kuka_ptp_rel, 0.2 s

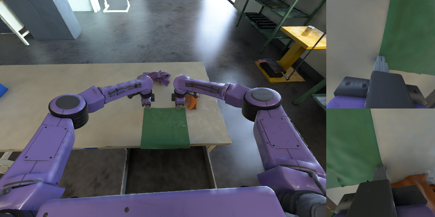R joints 86 22 70 67 -61 -82 -18, 588 -123 834, 0 0 -100, 100 -5 0, 0. L joints 85 11 70 58 -59 -83 -22, 595 66 834, 0 0 -100, -100 5 0, 0. Torso joints 770. Base. Head -3 54. Camera 120 -4 1477, 58 -3 -81, -5 -100 0

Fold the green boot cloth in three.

R: PTP_REL {A1 -0.26, A2 -0.78, A3 0.19, A4 -1.72, A5 0.39, A6 -0.18, A7 -1.37}
R: GRIP(4.4)
L: PTP_REL {A1 -0.20, A2 -1.03, A3 -0.05, A4 -1.94, A5 0.43, A6 -0.36, A7 -0.43}
L: GRIP(4.7)
